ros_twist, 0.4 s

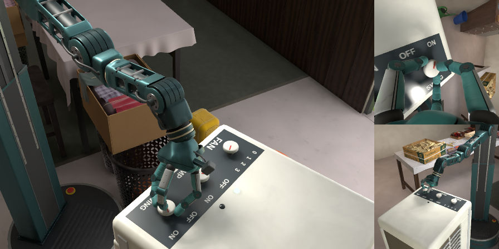R 634 -428 1162, -12 -63 -77, -92 -21 32, 28, tips 0 -29 152, 7 4 144, -25 14 152. Camera 817 -961 1896, -19 73 -66, 96 26 2

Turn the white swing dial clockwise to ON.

twist: {linear: {x: 0.011, y: 0.019, z: 0.034}, angular: {x: 0.00, y: 0.00, z: 0.00}}
gripper: {position: 0.029}
thumb: {thumb_x: 0.000, thumb_y: -0.044, thumb_z: 0.017}
index: {index_x: 0.003, index_y: 0.000, index_z: 0.000}
middle: {middle_x: -0.051, middle_y: 0.028, middle_z: 0.025}
